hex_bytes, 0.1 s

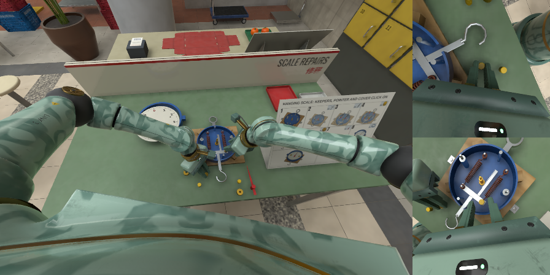R 96 550 303, -38 88 27, 57 0 82, 30. L -3 613 206, 38 89 -27, -56 -1 -83, 14. Base. Head 9 58. Camera 633, 0 85 53, 100 0 0

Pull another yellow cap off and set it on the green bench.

800800800800800800BA27F880880B800800800FEF800800800800800
